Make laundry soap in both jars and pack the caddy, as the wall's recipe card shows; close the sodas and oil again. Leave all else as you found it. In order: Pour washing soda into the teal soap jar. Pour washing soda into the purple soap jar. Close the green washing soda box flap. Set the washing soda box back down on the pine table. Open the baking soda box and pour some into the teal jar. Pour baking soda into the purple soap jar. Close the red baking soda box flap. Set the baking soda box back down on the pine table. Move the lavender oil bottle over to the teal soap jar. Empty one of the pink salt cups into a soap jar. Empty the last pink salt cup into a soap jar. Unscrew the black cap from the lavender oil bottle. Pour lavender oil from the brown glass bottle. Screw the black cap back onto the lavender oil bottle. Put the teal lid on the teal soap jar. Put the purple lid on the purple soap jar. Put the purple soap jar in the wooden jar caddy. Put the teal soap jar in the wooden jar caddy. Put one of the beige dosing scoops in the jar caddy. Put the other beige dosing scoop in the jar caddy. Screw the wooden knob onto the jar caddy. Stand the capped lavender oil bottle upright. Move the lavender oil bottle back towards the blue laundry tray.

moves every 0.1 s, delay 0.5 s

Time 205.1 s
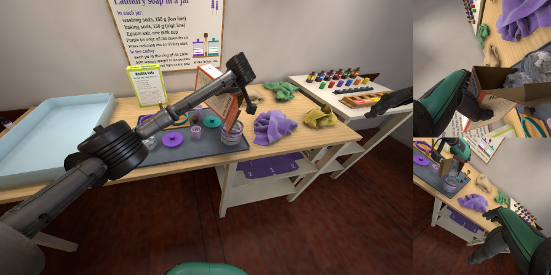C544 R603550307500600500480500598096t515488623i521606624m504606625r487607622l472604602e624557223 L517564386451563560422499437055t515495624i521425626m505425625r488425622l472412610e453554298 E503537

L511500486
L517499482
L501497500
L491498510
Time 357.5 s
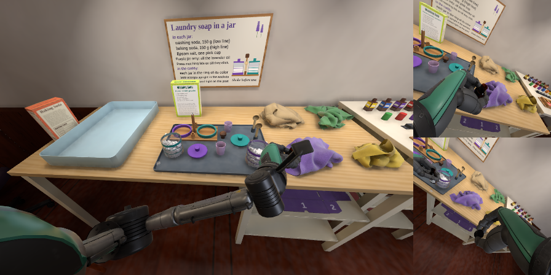C539 R620551277500600501507499600014t515529624i523558626m506559625r490543556l478542551e617535175 L559578328588544516517502401000t519462621i519448623m506453561r490457555l478458551e443594287 E519532

L487509537501520505500e503478514
L488516536501520505500e515490510
Rt500509498 L491517529501517504500e521496508
L494513520501513503500
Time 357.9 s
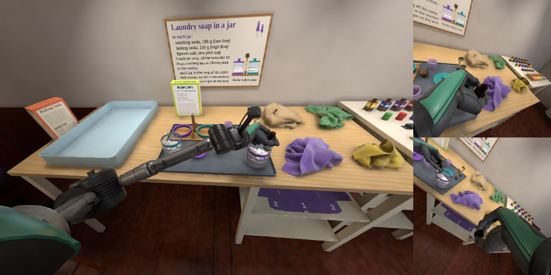C539 R620551277500600501507499600014t515529624i523558626m506559625r490543556l478542551e617535175 L553579345583553481476502403000t519462621i519448623m506453561r490457555l478458551e428575302 E519532

L497508511501508502500
Lt501473487i501518491
L499500500
hold
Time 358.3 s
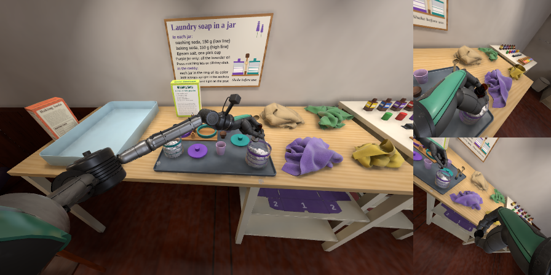C539 R620551277500600500507500600014t515529624i523558626m506559625r490543556l478542551e617535175 L548585358570559459449500414000t519462621i519448623m506453561r490457555l478458551e433568307 E519532

hold
L499500500503500505500
L498500500507500511500
L498500500511500517500
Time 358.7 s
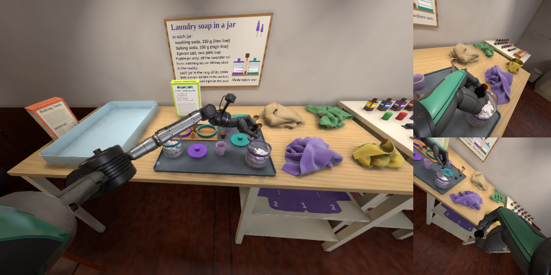C539 R620551277500600501507499600014t514529624i523558626m506559625r490543556l478542551e617535175 L547588361566560455443500418000t519462621i519448622m506454561r490457555l478458551e437568307 E519532

L497502500514500521500
L497502500515500522500
L497503500515500522500
L498503500515501523500
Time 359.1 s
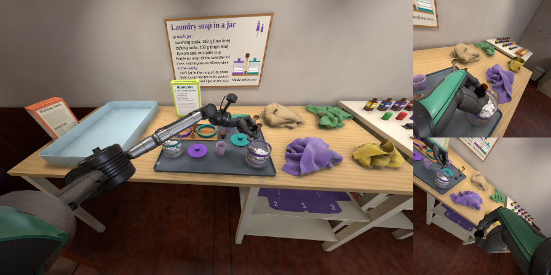C539 R620551277500600500507500600014t514529624i523558626m506559625r490543556l478542551e617535175 L546588361561567458443500418000t519462621i518448622m506454561r490457555l478458551e436566308 E519532

L498503500515501523500e515480507
L500502499515500523500
L501502499515500522500
L502503499515501522500
